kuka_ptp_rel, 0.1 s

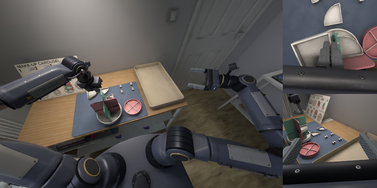R joints -55 -60 -67 101 4 71 98, 324 -405 323, 61 78 -13, 79 -61 6, 110. L joints 25 32 62 98 128 -73 34, 478 126 225, 21 -6 -98, -28 -96 0, 1. Torso joints 484. Base. Camera 42 -24 689, 56 -18 -81, -30 -95 0

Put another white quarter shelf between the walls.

L: PTP_REL {A1 -1.70, A2 -1.31, A3 0.82, A4 1.85, A5 1.23, A6 -0.25, A7 2.44}
L: GRIP(0.3)
